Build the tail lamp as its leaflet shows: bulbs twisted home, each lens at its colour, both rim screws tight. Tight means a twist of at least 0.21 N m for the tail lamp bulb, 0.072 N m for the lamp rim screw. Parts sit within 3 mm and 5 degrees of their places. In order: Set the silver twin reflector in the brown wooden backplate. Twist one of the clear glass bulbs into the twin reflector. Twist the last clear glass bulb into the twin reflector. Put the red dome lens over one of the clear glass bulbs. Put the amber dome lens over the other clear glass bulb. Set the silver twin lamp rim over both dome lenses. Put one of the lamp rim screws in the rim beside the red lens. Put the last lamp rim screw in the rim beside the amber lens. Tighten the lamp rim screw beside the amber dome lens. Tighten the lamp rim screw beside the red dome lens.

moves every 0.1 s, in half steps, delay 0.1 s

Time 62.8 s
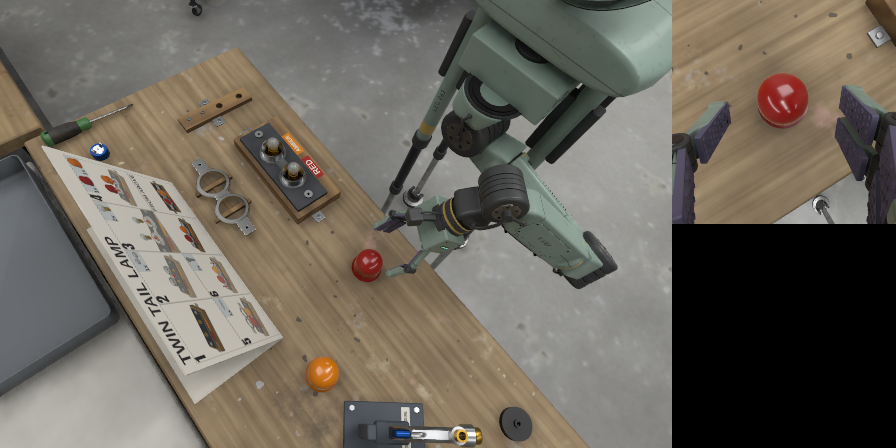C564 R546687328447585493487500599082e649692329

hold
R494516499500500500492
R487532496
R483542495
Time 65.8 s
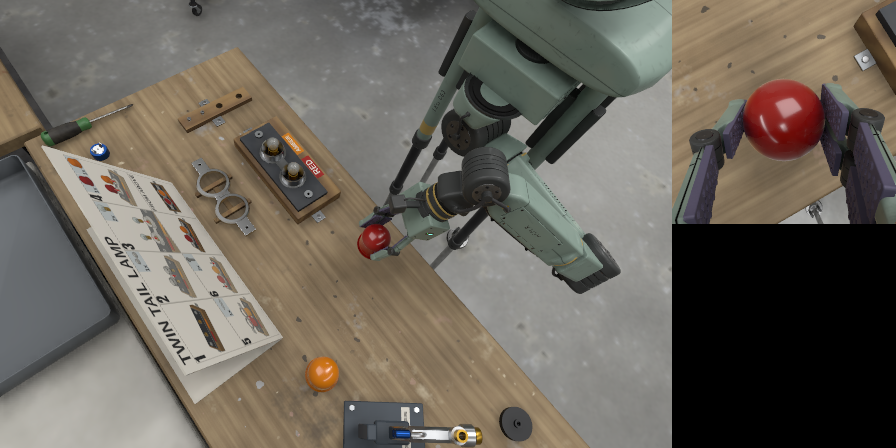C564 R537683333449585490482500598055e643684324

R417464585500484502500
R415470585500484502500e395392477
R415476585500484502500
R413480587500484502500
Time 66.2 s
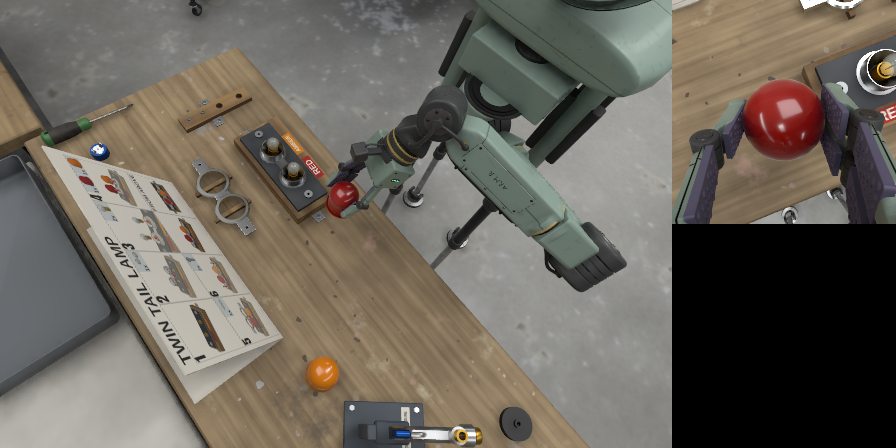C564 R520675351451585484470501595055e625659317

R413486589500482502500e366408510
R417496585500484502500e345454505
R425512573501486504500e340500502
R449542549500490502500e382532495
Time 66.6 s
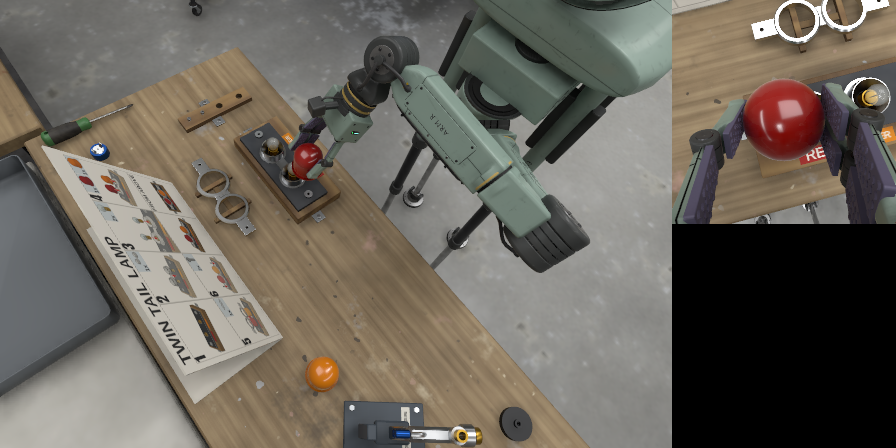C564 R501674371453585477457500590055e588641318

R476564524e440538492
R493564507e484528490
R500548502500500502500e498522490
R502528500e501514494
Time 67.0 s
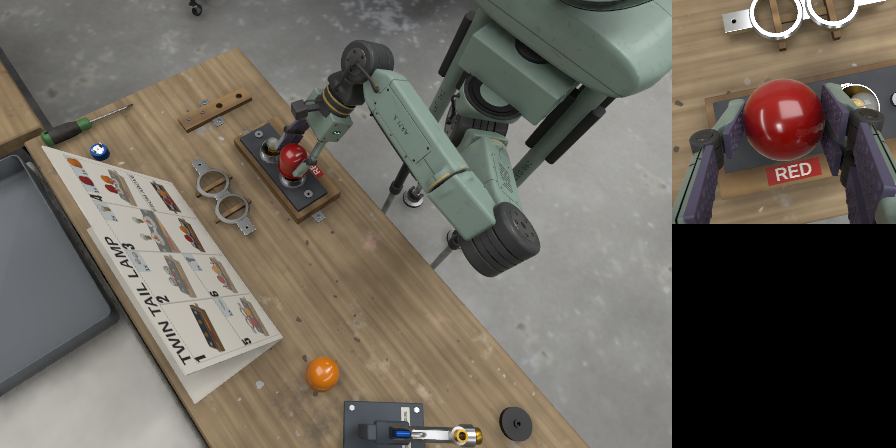C564 R497685374453585476455500589055e580646317

hold
hold
hold
R500502500
R500506500
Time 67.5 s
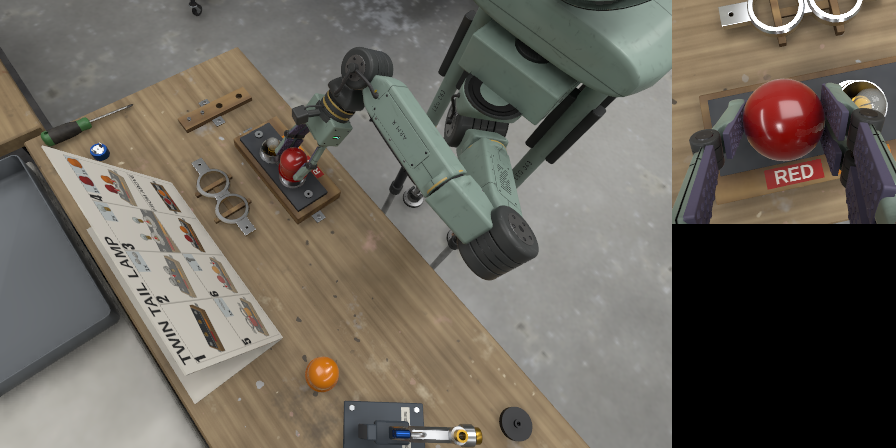C564 R498687374452585476455500589055e580648317

R500510500
R500512500
R500512500
R500510500
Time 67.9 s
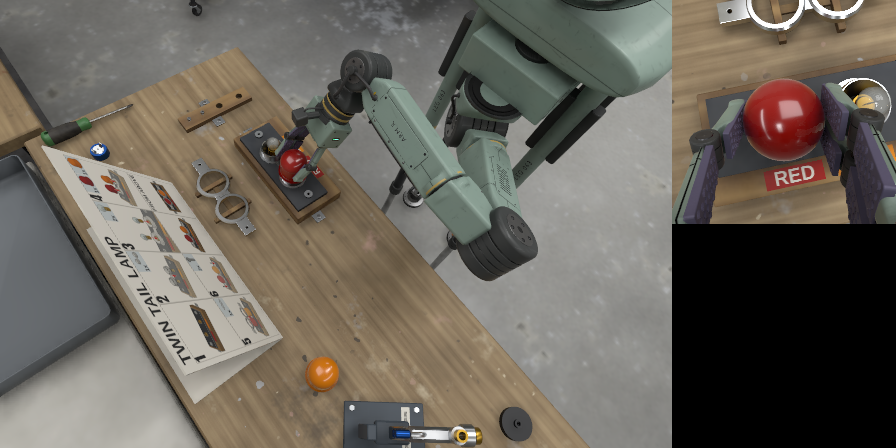C564 R498689374453585476455500589055e580649316

R500510500
R500512500
R500512500
R500510500
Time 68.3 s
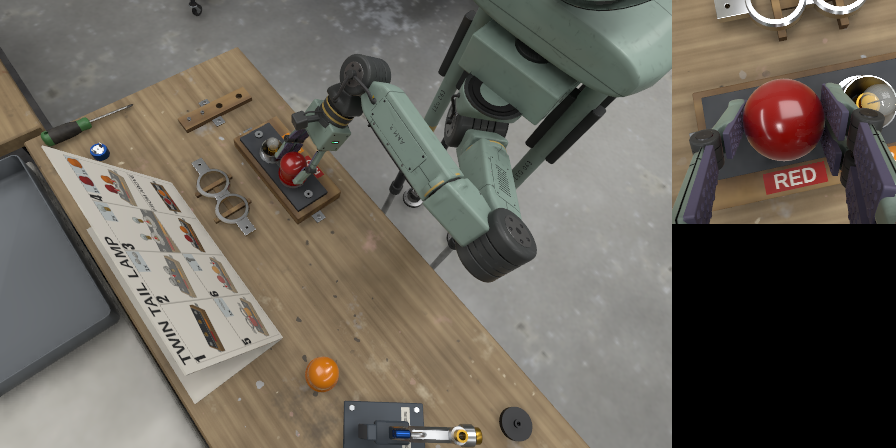C564 R498691374453585476455500589055e579649316

R500510500
R500512500
R500510500
hold
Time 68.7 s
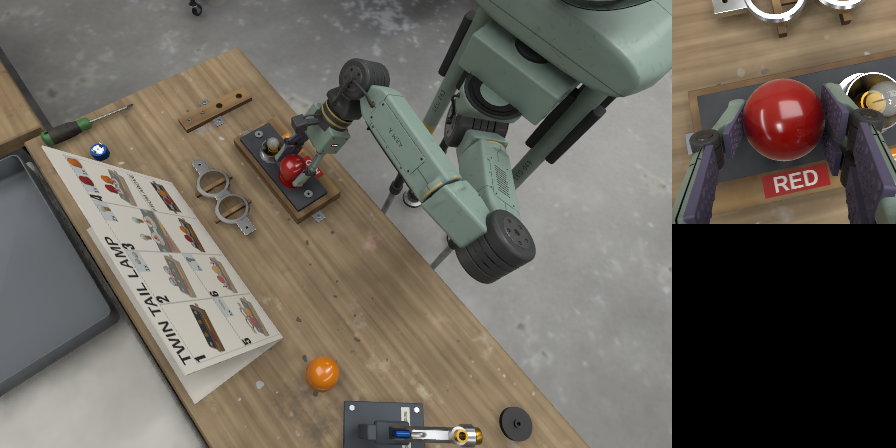C564 R497694374452585476455500589055e579650316

hold
R500502500500500500510
R500502500500500500508
hold
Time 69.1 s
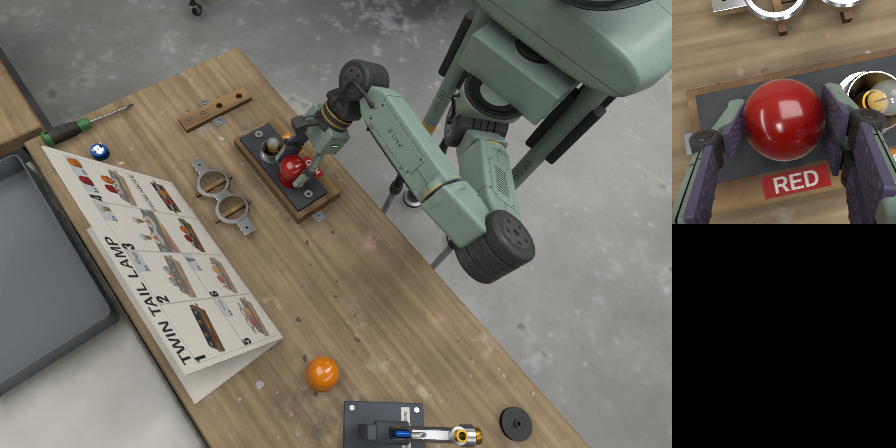C564 R498694374453585476455500589058e579650316

hold
hold
hold
R506476501
R511450504
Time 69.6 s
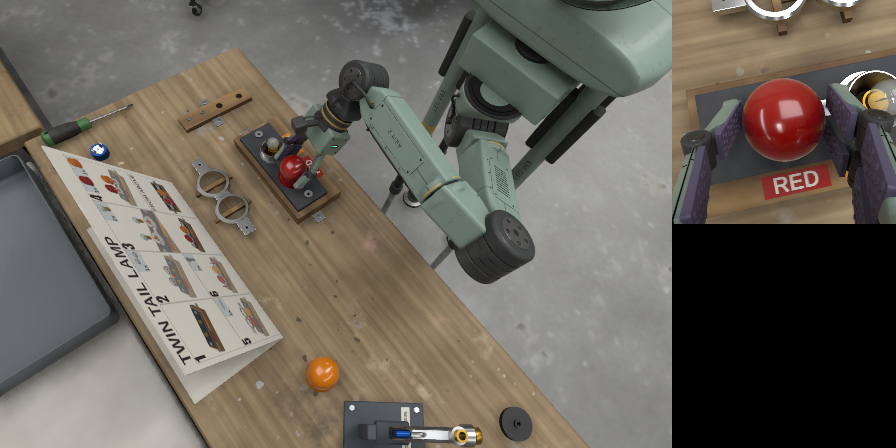C564 R498693374452585476455500589063e580650316

R519422505
R524410496500498498519
R525426455502492498500
R524456413502484498500e563518486
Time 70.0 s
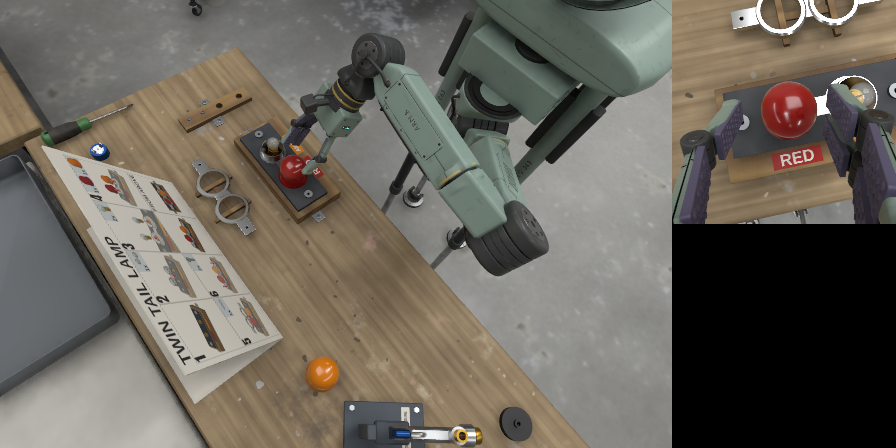C564 R502678373453585475454500589066e582645317

R524482389502480500500
R524494385500480500500
R523498381498480498500
R523500379498480498500
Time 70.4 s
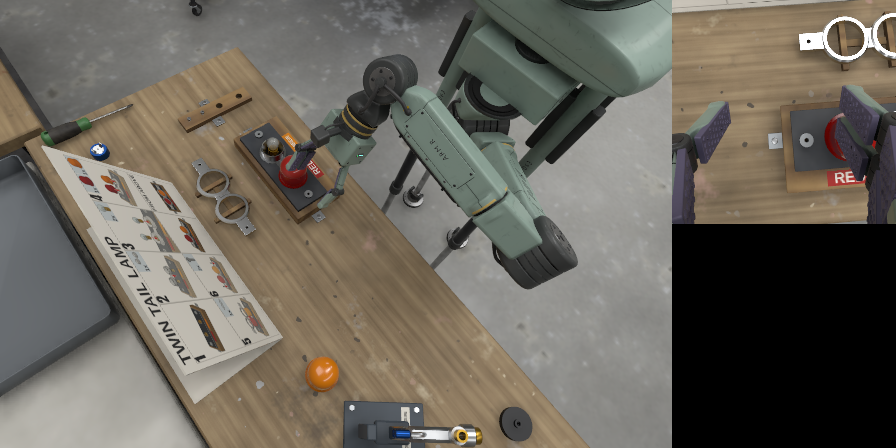C564 R507674347458585470441500581082e601652314

R521504381498480500500e572508506
R523506381498480500500e573498512
R523508381498480500500
R521512383498480500500
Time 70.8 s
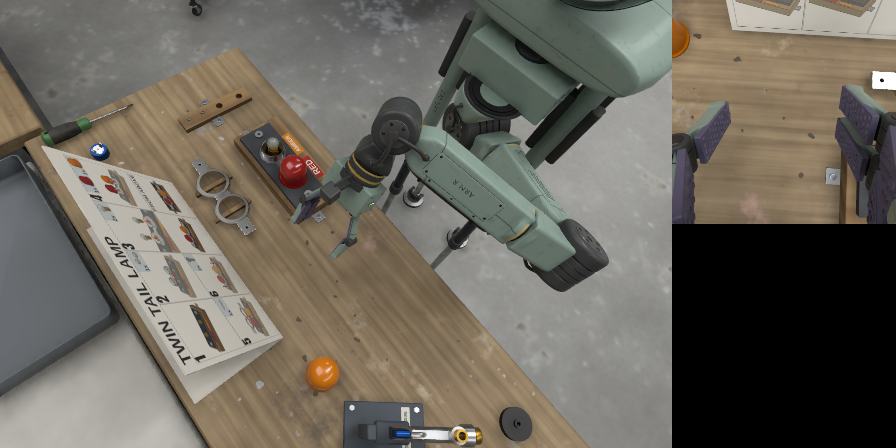C564 R512674325462585464432500573082e612653315

R522516385498480502500
R521518383496480503500
R521520383496482503500
R522522385496482503500
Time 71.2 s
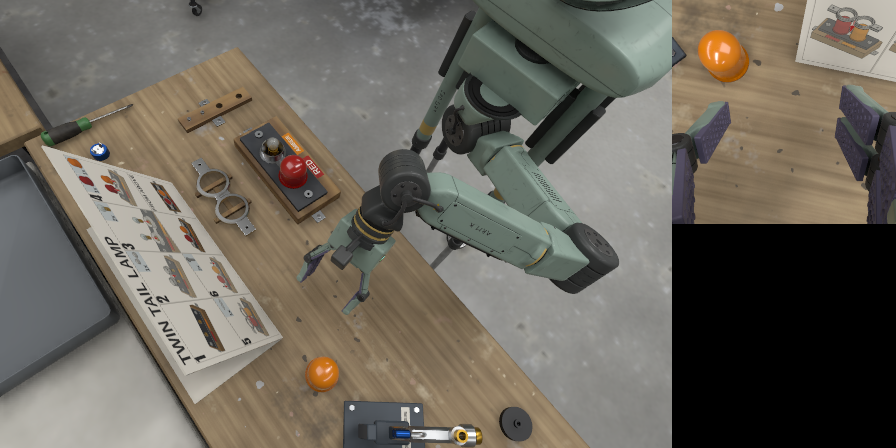C564 R516678301467585459422500563082e620658316

R519524395496482503500
R517528408496484501500
R511534442496490501500
R504534477
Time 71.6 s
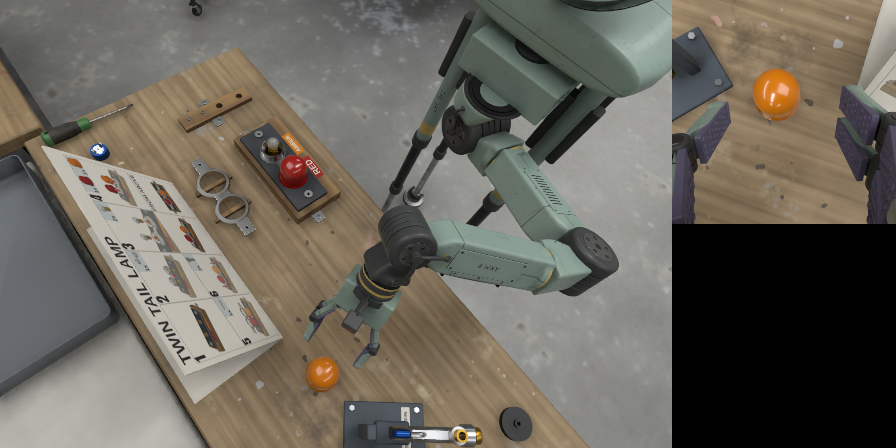C564 R520683280471584454415500553082e623662316

R499524494
hold
hold
hold
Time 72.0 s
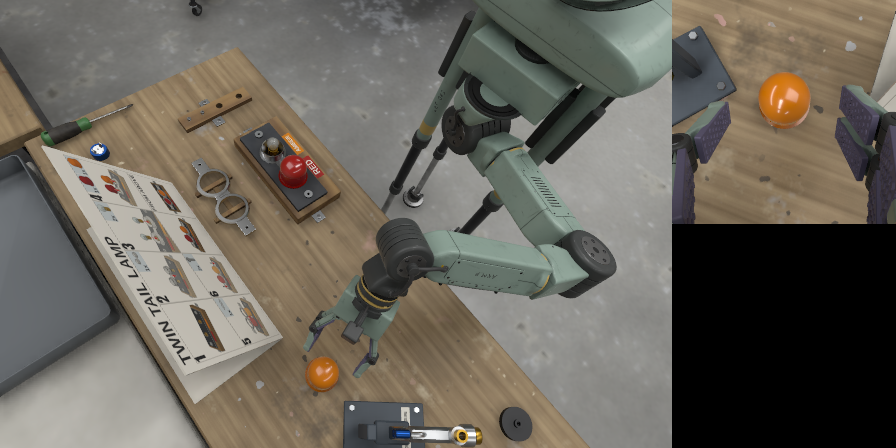C564 R520687278471583453415500553082e624664315

R497514496500500500492
R492530489
R489544484
R489548482
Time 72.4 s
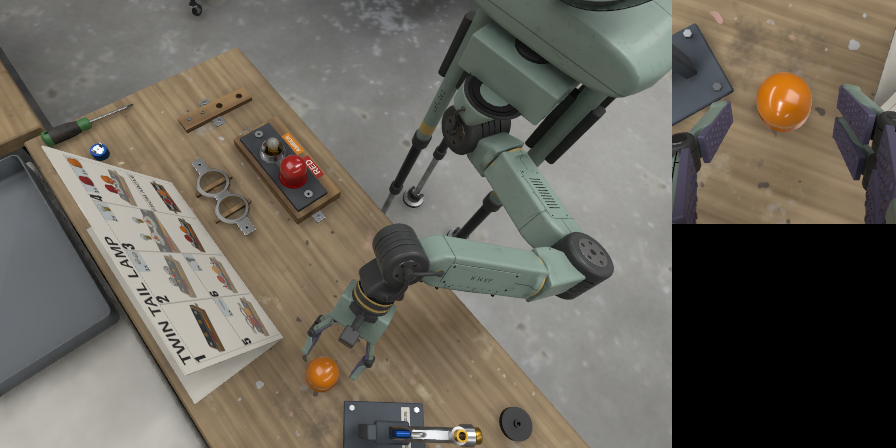C564 R519691277471583453415500553076e623666315

R489548484
R490544486
R491538485
R494530489
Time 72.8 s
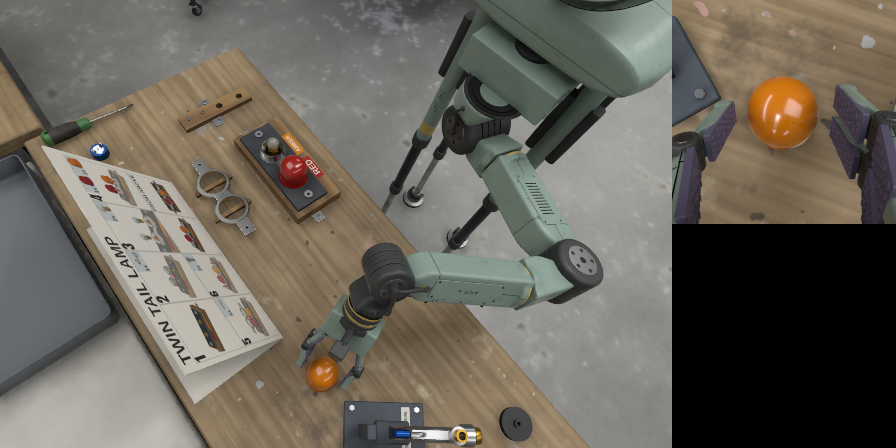C564 R517701273471583453415500553074e622671314

R497516494
R500506498
hold
hold
R500500500500500500470
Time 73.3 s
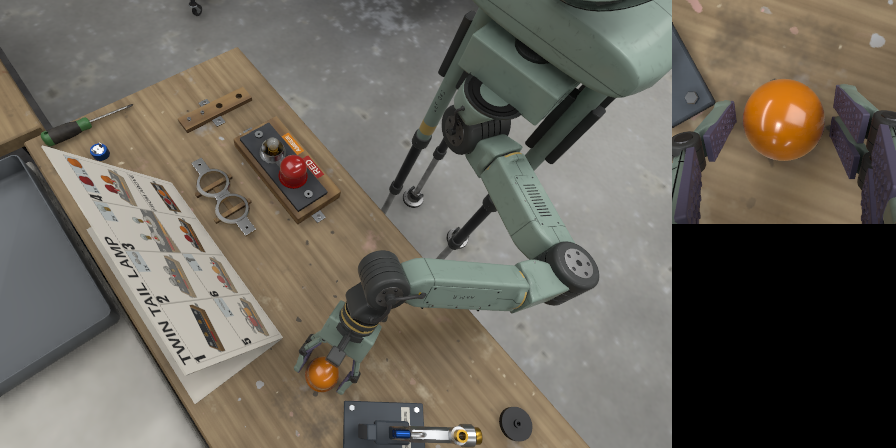C564 R516704272471583453415500553074e621673314

hold
hold
hold
hold
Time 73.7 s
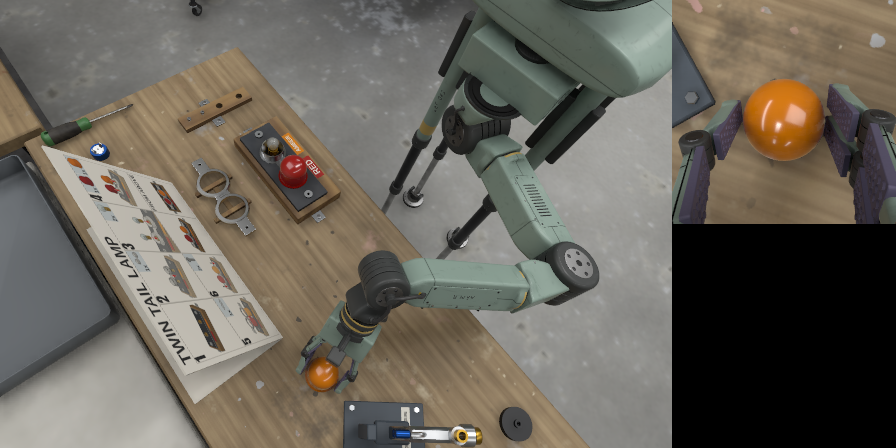C564 R516704272471583453415500553061e622673314

hold
hold
hold
hold
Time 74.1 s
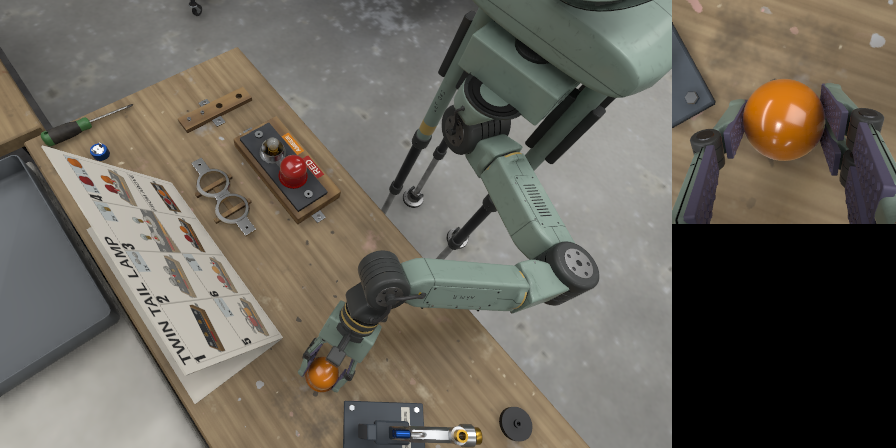C564 R516704272471583453415500553054e622673314

hold
R503474506
R506448513
R507420529
R503410546502500500500
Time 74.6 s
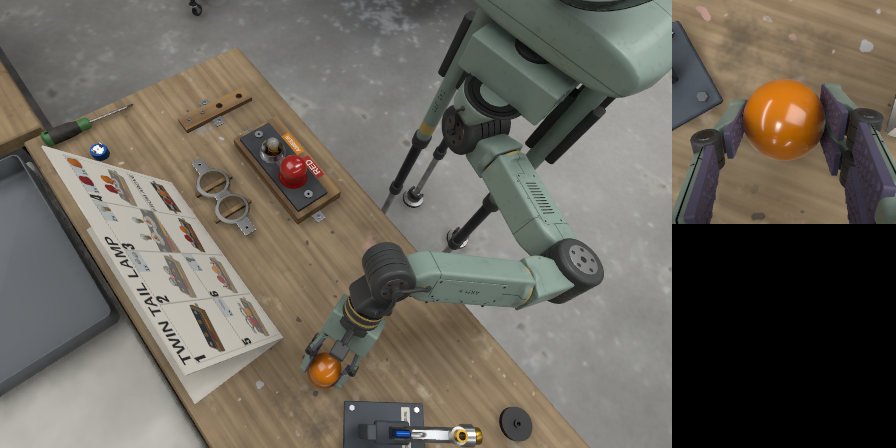C564 R517695275471583453415500553054e622668314

R492418572502502500500e484456503
R479438595502502498500
R469458606502504498500
R466470613504504497500
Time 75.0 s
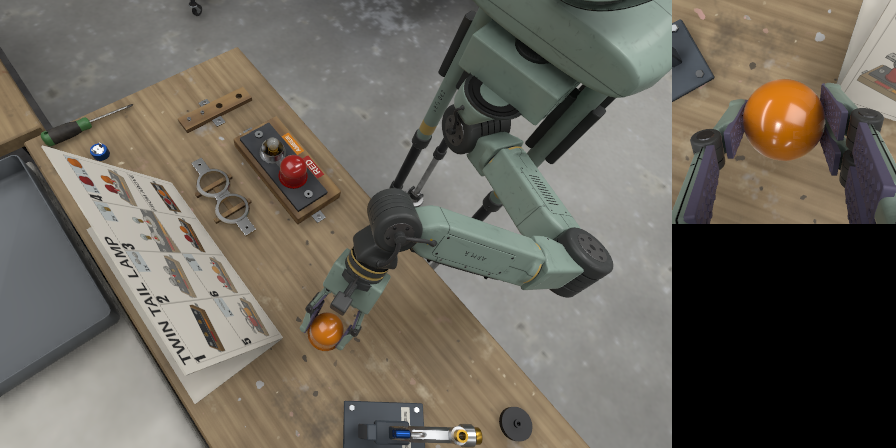C564 R515681290471584454416500554054e619661315

R465476619506504497500
R463478620504504497500
R464480615504504497500
R463480620504504499500
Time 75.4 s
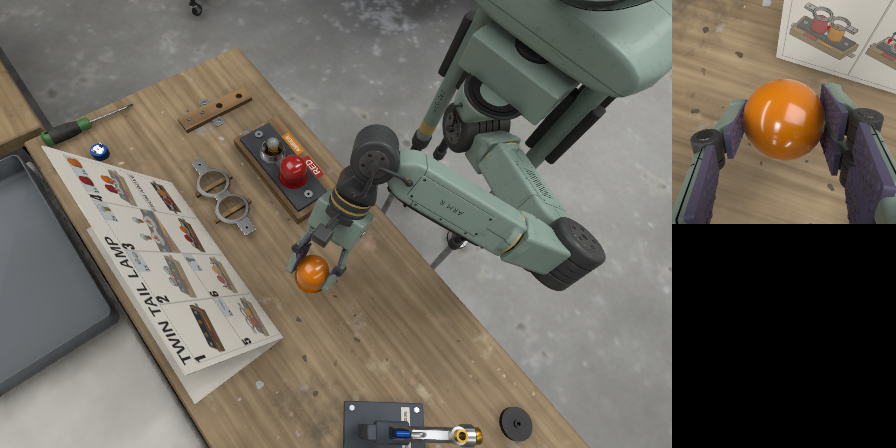C564 R508676315471585456417500556054e609652315

R465484617504504499500
R465488617504504497500e421464511
R465490619504504497500
R465492617504504497500
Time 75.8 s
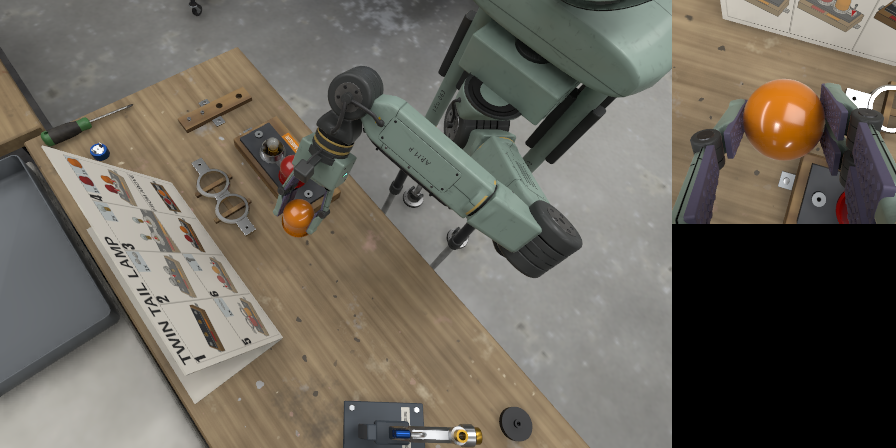C564 R500673340471586459419500558054e594643317

R465494617504506499500
R464496615504506499500
R464498615504504499500
R465500619504504499500e396488543
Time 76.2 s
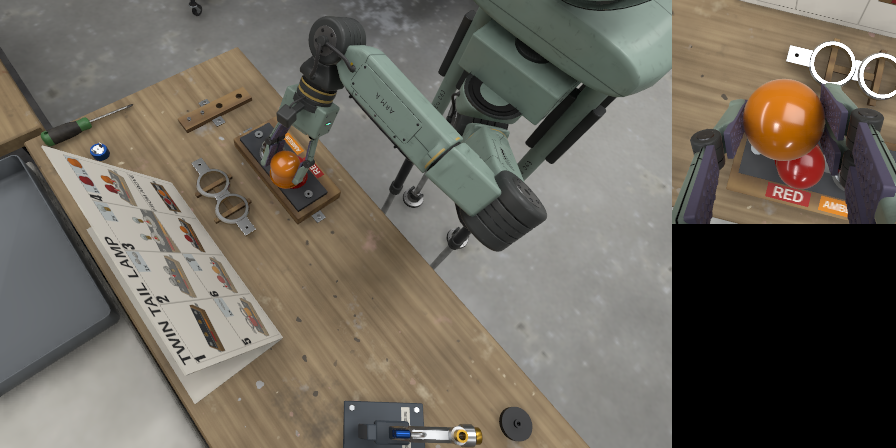C564 R493672365470587461421500561054e576634324

R467510611504504499500e393512538
R469526598504504499500e409512539
R478548566
R491564530502502500500
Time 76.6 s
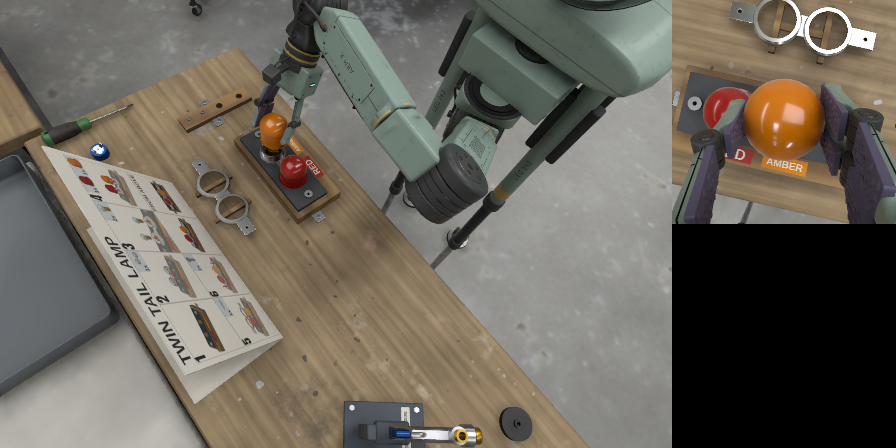C564 R486677388470588463422500563054e553633335

R499564506502502500500
R500552500
R500526500
hold
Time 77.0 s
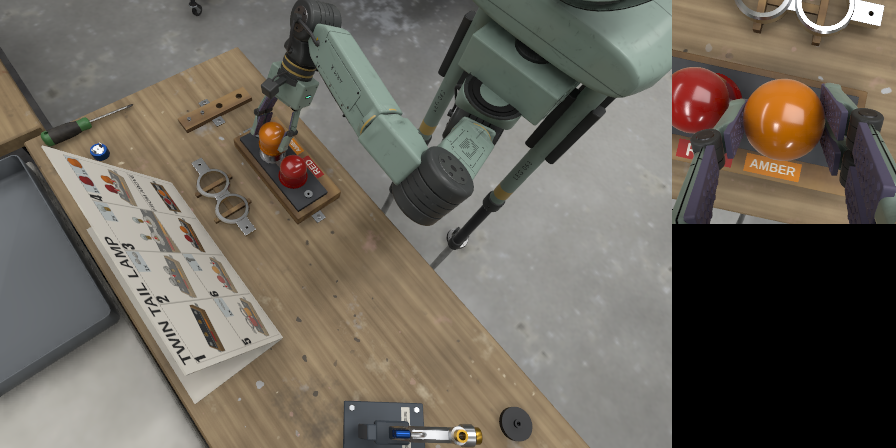C564 R485687389470589464423499563054e551636334

hold
hold
hold
R500504498
R500510498
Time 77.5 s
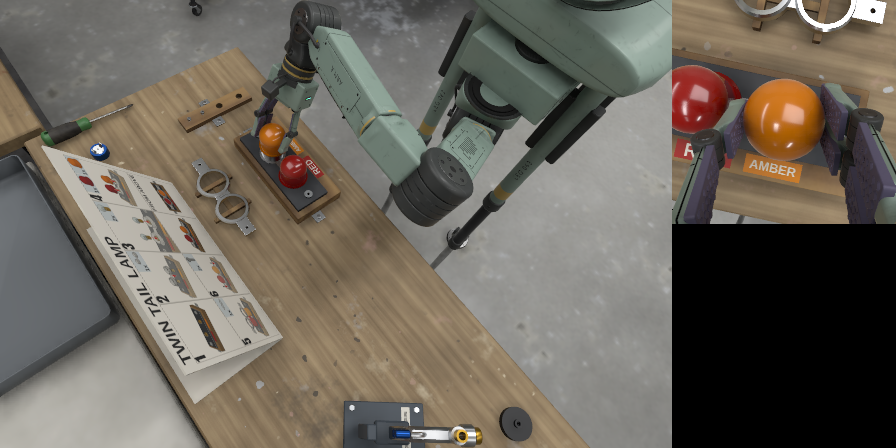C564 R486688389470589464423499563054e551637334

R500512500
R500512502
R500500500
hold
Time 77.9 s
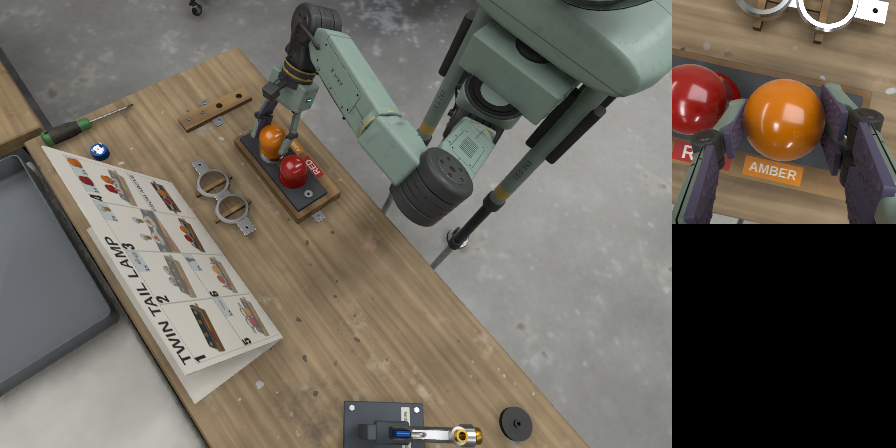C564 R486689389470588463422499563054e551637334

hold
hold
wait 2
R500498500496500503500
R500498500494500503500
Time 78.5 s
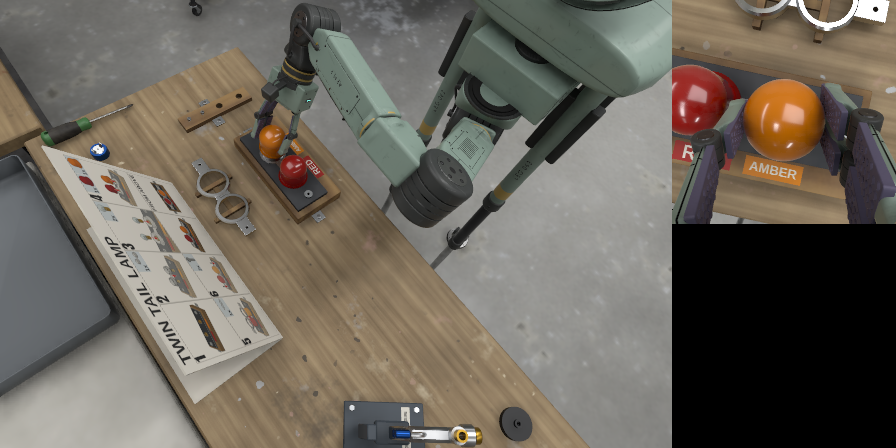C564 R486689389470588464423499563054e551637334

R500498502494500503500
R500498502495500505500
R500498500495500505500e494502503
R500498500495500505500e490512500
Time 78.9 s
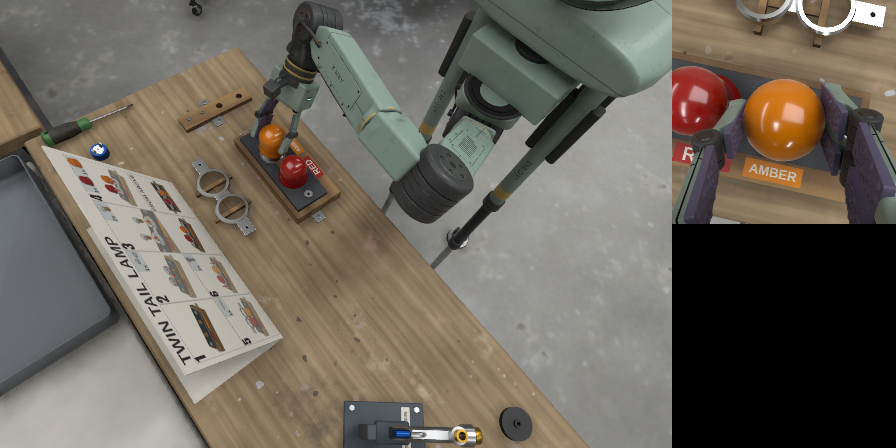C564 R486688389468586461423500563054e551636335

R500498500494500503500e486516498
R500498500494500503500e488514500
Re492508501
hold
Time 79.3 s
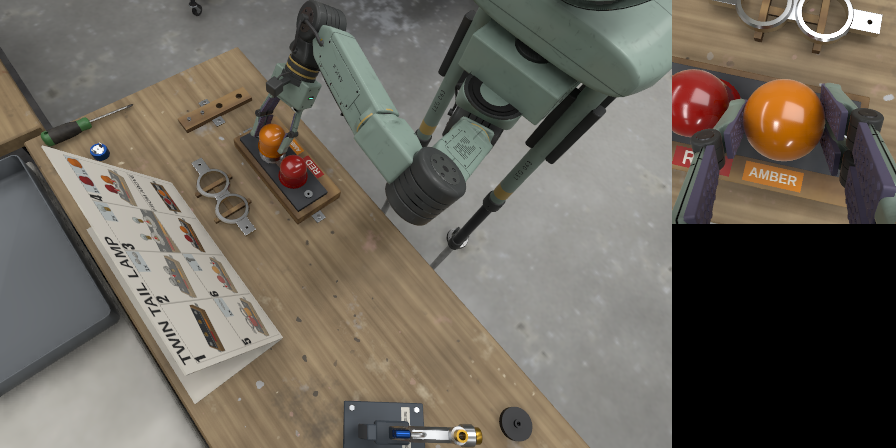C564 R486688389465584458423500563054e548638334

R500500500
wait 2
R500504500
R500510500
R500512500
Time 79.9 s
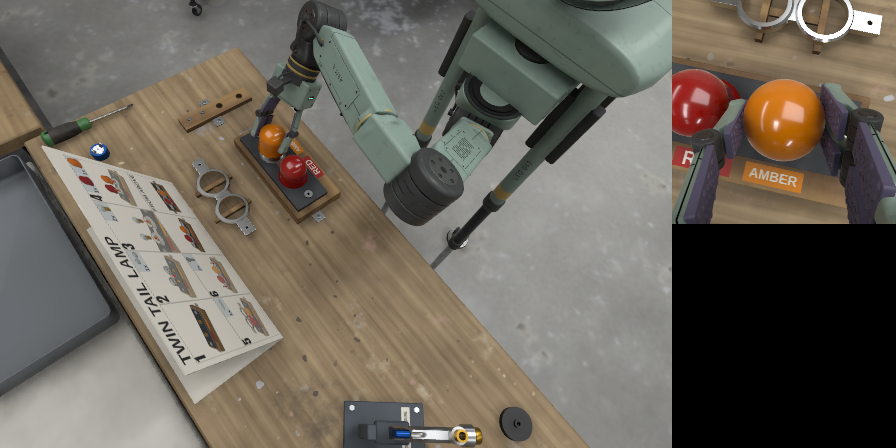C564 R486688389465583457423500563054e548639334

R500512500
R500512500
R500512500
R500512500
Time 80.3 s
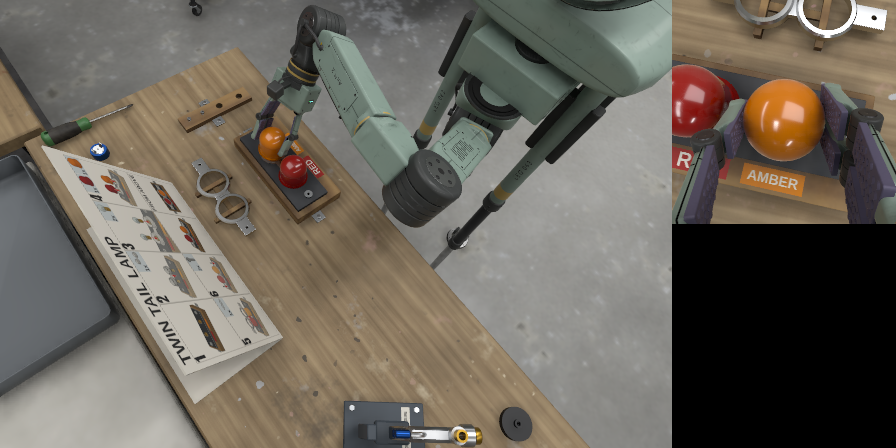C564 R486691389465583457423500563054e547640334

R500510500
R500510500
R500510500
R500508500
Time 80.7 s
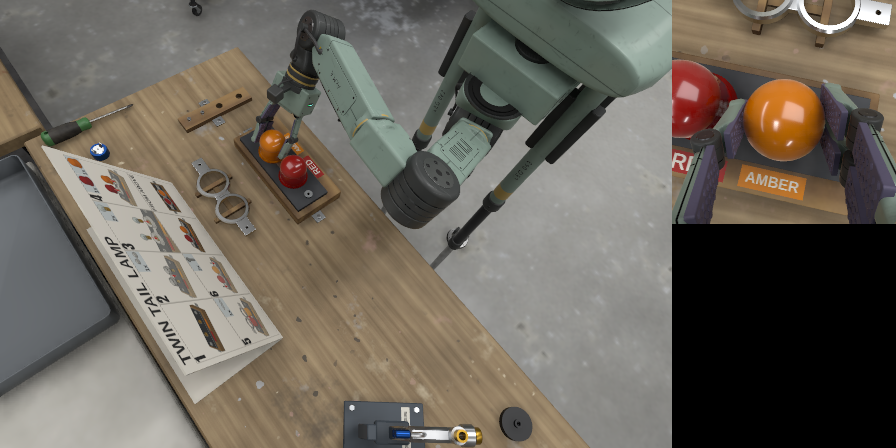C564 R486693389465584457423500563054e547641334

hold
hold
R500502500500500500510
R500502500500500500509
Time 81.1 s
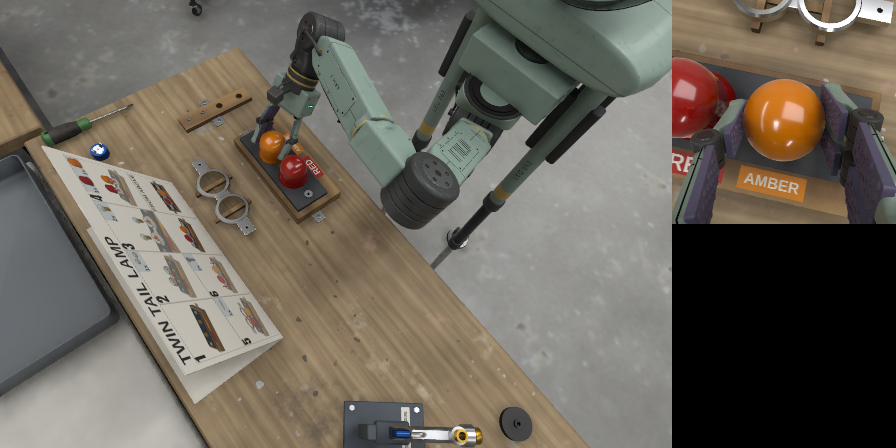C564 R485694389465583457423500563054e547641334

hold
hold
hold
hold
R505478505
